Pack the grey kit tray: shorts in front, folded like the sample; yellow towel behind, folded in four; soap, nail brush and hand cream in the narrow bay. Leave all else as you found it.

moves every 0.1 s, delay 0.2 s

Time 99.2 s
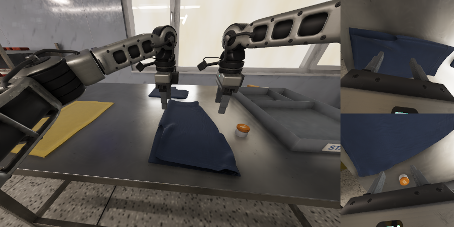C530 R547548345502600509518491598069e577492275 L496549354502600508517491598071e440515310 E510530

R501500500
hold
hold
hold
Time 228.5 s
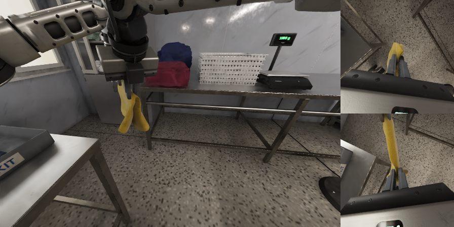C530 R472530327476588542587500549008e550485270 L452531361488597521587500550008e415504295 E510530

B567500502
B565500503
B563500503
B560500502
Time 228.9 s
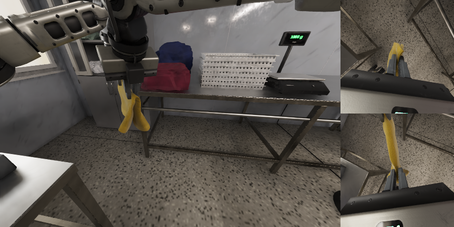C530 R472530327476588542587500549008e550485273 L452531361488597521587500550008e415504298 E510530

B557500502
B553500502
B550500502
B547500502
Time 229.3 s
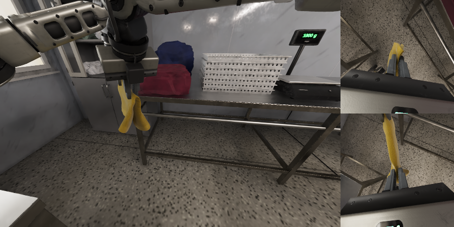C530 R472530327476588542587500549008e550485271 L452531361488597521587500550008e415504296 E510530

B544500502
B540500501
B536500501
B532501501
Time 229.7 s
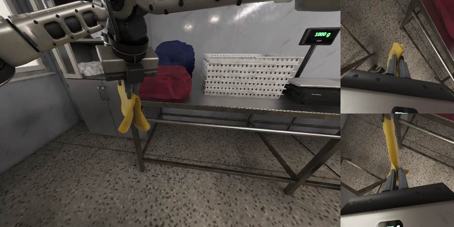C530 R472530327476588542587500549008e550485273 L452531361488597521587500550008e415504298 E510530

B528501501
B524500501
B520499501
B516500501
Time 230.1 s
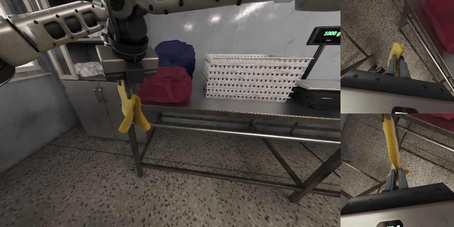C530 R472530327476588542587500549008e550485272 L452531361488597521587500550008e415504297 E510530

B512500500
B507500500
hold
hold
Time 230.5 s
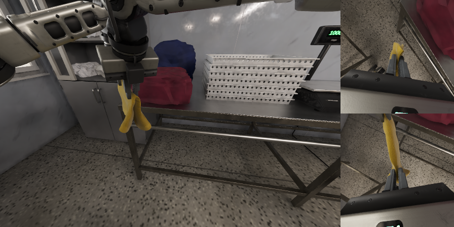C530 R472530327476588542587500549008e550485273 L452531361488597521587500550008e415504298 E510530

hold
hold
hold
hold
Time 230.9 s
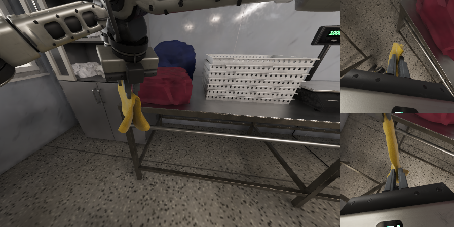C530 R472530327476588542587500549008e550485273 L452531361488597521587500550008e415504299 E510530

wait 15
B501500501
B503500505
B507500512
B512500519
B517500526
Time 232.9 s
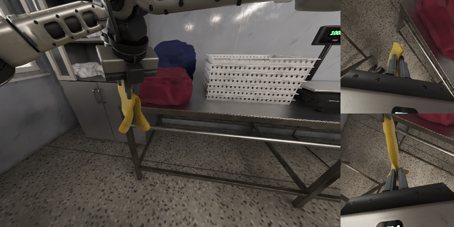C530 R472530327476588542587500549008e550485274 L452531361488597521587500550008e415504299 E510530

B521501532
R499500500 L499500500 B525501539
B529501545
L499500500 B532501550
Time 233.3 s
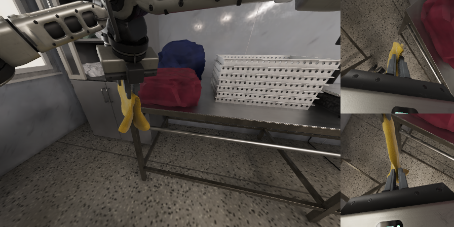C530 R472530327476588542587500549008e550485274 L452531361488597521587500549008e415504299 E510530

B536502555
R499500500500499500500 L499500500500499500500 B539503561
B542503566
B544503570
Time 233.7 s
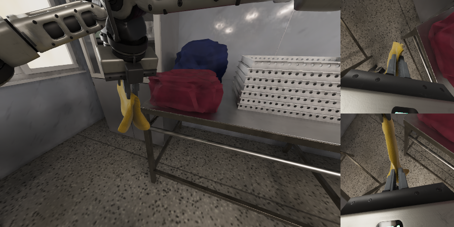C530 R472530327476588542587500549008e550485274 L452531361488597521587500549008e415504299 E510530

L499500500 B547503574
B550503577
B552504580
B553504582
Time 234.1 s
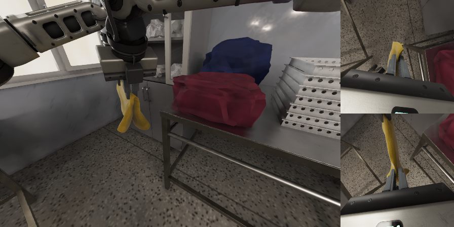C530 R471530327476588542587500550008e549485278 L452531361488597521587500550008e413504299 E510530

L499500500500499500500 B553504584
B554504586
B555505587
B556505587
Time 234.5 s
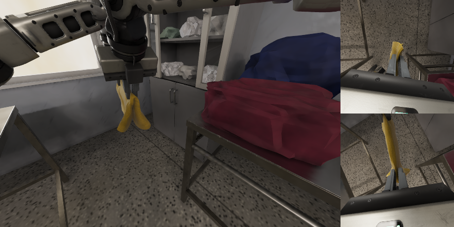C530 R471530327476588542587500549008e550485273 L452531361488597521587500550008e415504298 E510530

B555504586
B555504586
B554504584
B553504582
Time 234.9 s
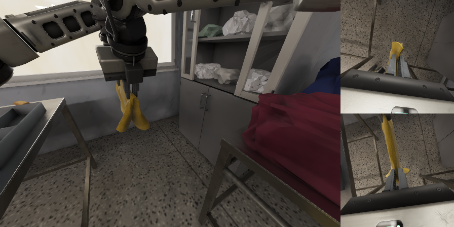C530 R471530327476588542587500549008e550485273 L452531361488597521587500550008e415504298 E510530

B551504580
B549504577
L500500500 B547503574
B544503570
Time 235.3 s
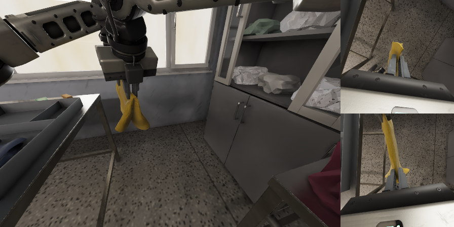C530 R471530327476588542587500549008e550485273 L452531361488597521587500550008e415504298 E510530

B542502565
B539502560
B535502556
B532502550
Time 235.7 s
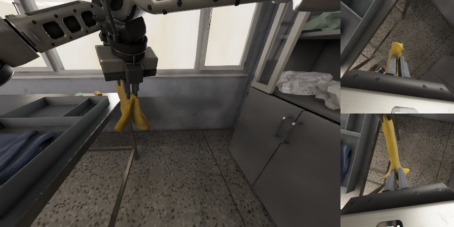C530 R472530327476588542587500549008e550485273 L452531361488597521587500550008e415504298 E510530

B528501544
L501500500 B525501538
B520501532
B516500526
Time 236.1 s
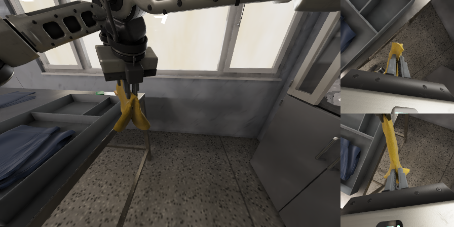C530 R472530327476588542587500549008e550485273 L452531361488597521587500550008e415504298 E510530

R501500499 L501500500 B512500519
L501499500 B508500512
R501500500
L500499500
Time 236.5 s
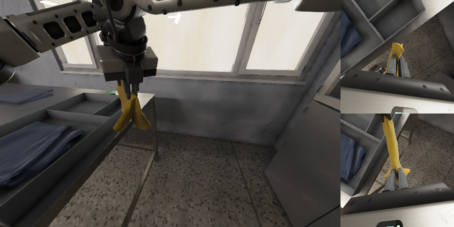C530 R472530327476588542587500549008e550485274 L452531361488597521587500550008e415504299 E510530

hold
hold
hold
hold
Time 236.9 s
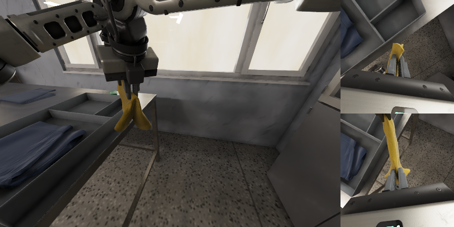C530 R472530327476588542587500549008e550485274 L452531361488597521587500550008e415504299 E510530

hold
L500500500
hold
hold
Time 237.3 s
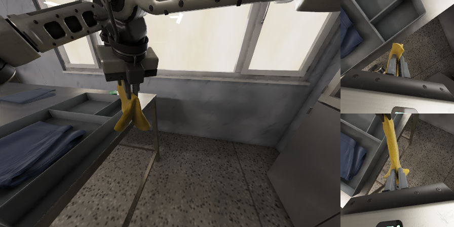C530 R472530327476588542587500549008e550485274 L452531361488597521587500550008e415504299 E510530

hold
hold
hold
hold
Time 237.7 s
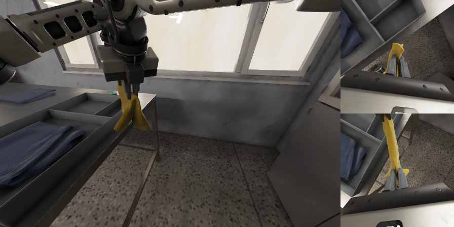C530 R472530327476588542587500549008e550485274 L452531361488597521587500550008e415504299 E510530

hold
hold
hold
hold
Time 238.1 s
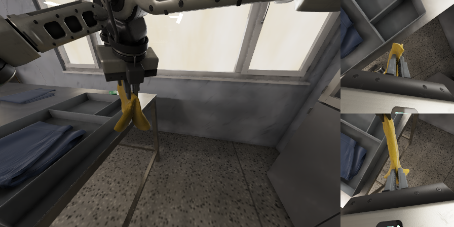C530 R472530327476588542587500549008e550485274 L452531361488597521587500550008e415504299 E510530

hold
hold
hold
hold
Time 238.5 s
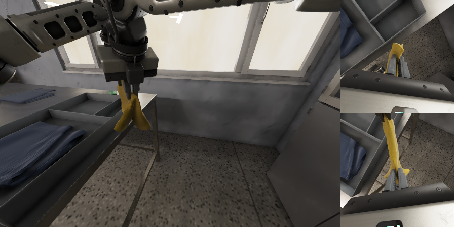C530 R472530327476588542587500549008e550485274 L452531361488597521587500550008e415504299 E510530

hold
B501500500
B506500500
B514500501
B524500501
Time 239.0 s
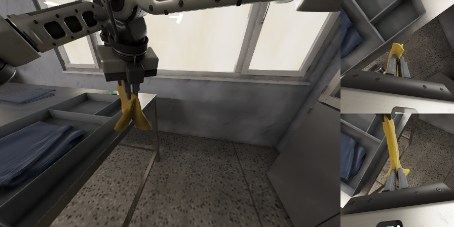C530 R472530327476588542587500549008e550485274 L452531361488597521587500550008e415504299 E510530

B533500501
B540500501
B547500502
B553500503
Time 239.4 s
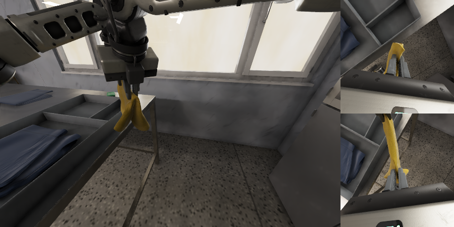C530 R472530327476587542587500549008e550485274 L452531361488597521587500550008e415504299 E510530

B559500503
B564500503
B568500503
B570500503
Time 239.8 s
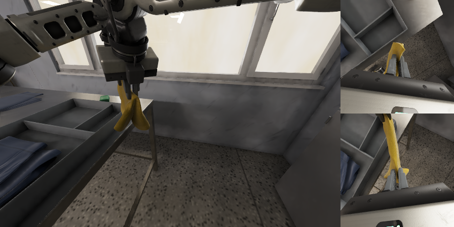C530 R472530327476588542587500549008e550485274 L452531361488597521587500550008e415504299 E510530

B572500503
B572501503
B571501503
B569500502
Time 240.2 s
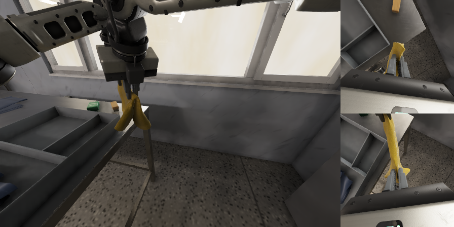C530 R472530327476588542587500549008e550485274 L452531361488597521587500550008e415504299 E510530

B567500502
B563500503
B558500503
B552500502
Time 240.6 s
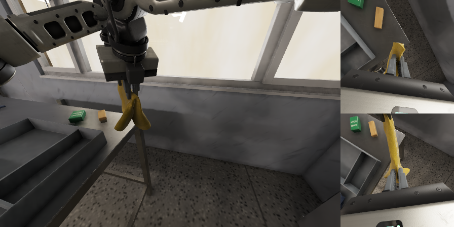C530 R472530327476588542587500549008e550485273 L452531361488597521587500550008e415504299 E510530

B546500502
B539500502
B531500501
B522500501
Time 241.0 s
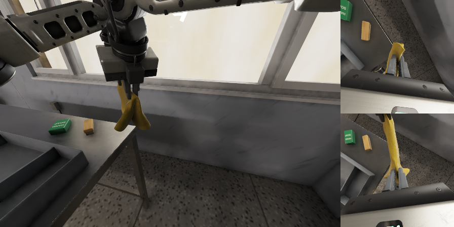C530 R472530327476588542587500549008e550485273 L452531361488597521587500550008e415504298 E510530

B513500501
hold
B500500506
B499500516
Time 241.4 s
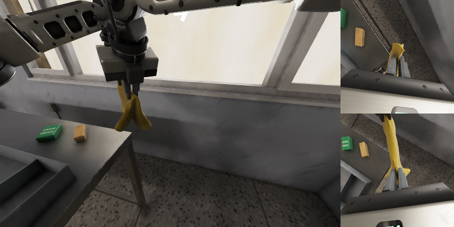C530 R472530327476588542587500550008e550485273 L452531361488597521587500550008e415504298 E510530

B500500527
R499500500 L499500500 B501500537
L499500500 B501500547
L498500500 B500500556
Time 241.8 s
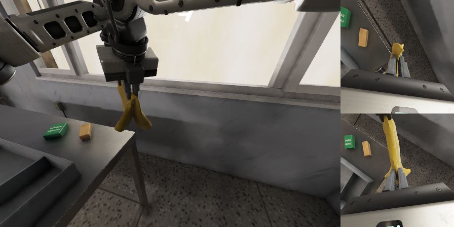C530 R472530327476588542587500550008e549485274 L452531361488597521587500550008e414504297 E510530

B500500563
B500500570
R499500500 B500500575
R499500500500499500500 L499500499500499500500 B500500579
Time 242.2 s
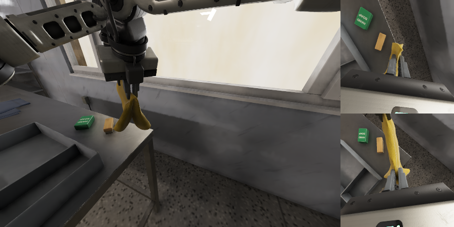C530 R472530327476588542587500549008e548485275 L452531361488597521587500550008e413504296 E510530

B500500581
B500500581
B500500581
B500500579
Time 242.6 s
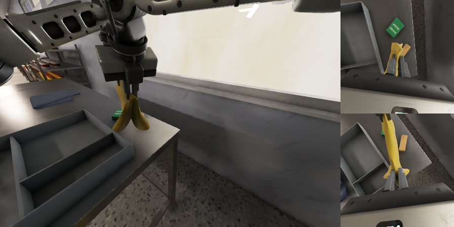C530 R471530327476588542587500550008e548485275 L452531361488597521586500550008e412504296 E510530

B500500575
B500500570
B500500563
B500500556
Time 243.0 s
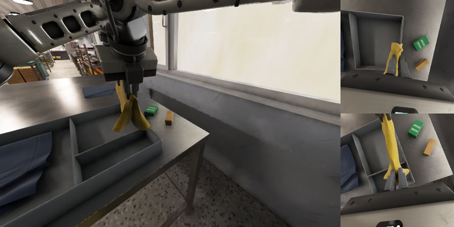C530 R471530327476588542587500550008e548485275 L452531361488597521586500550008e413504296 E510530

L501500501 B500500547
B500500538
R501500500 B500500528
L501500500 B500500517
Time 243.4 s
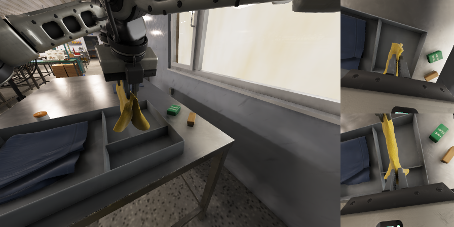C530 R471530327476588542587500550008e550485274 L452531361488597521586500550008e415504298 E510530

R502500500500500500500 L502500500
hold
hold
hold
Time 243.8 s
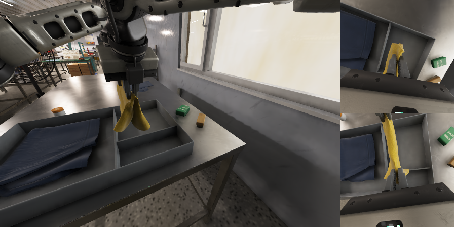C530 R472530327476588542587500550008e550485274 L452531361488597521586500550008e415504299 E510530

R500500500
hold
hold
hold
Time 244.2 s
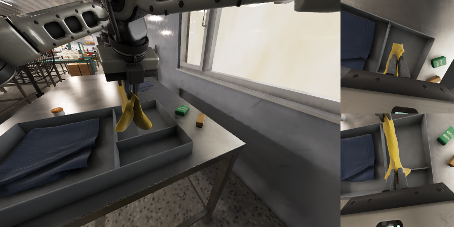C530 R472530327476588542587500550008e550485274 L453531361488597521586500550008e415504299 E510530

hold
hold
hold
hold
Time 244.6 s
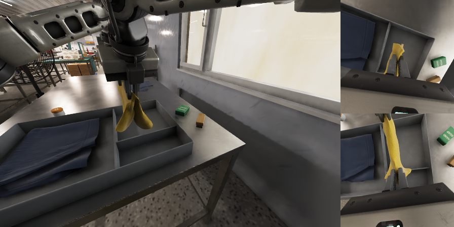C530 R472530327476588542587500550008e550485274 L453531361488597521586500550008e415504299 E510530

hold
hold
hold
hold
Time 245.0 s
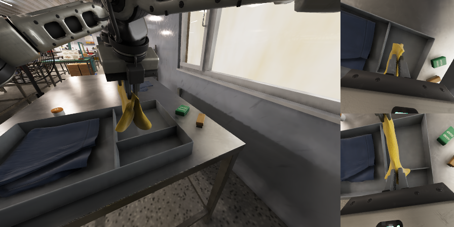C530 R472530327476588542587500550008e550485274 L452531361488597521586500550008e415504299 E510530

hold
hold
hold
hold
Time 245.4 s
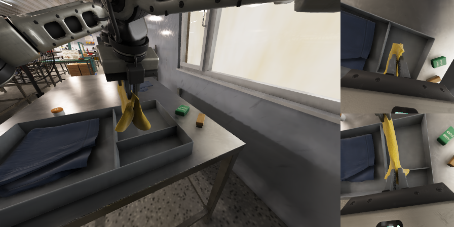C530 R472530327476588542587500550008e550485274 L452531361488597521586500550008e415504299 E510530

hold
hold
hold
hold
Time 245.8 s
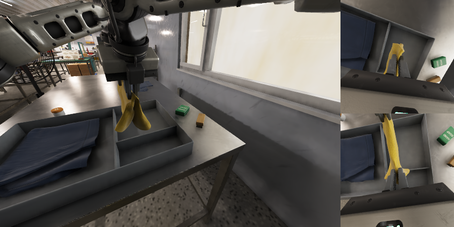C530 R472530327476588542587500550008e550485274 L452531361488597521586500550008e415504299 E510530

hold
hold
hold
hold
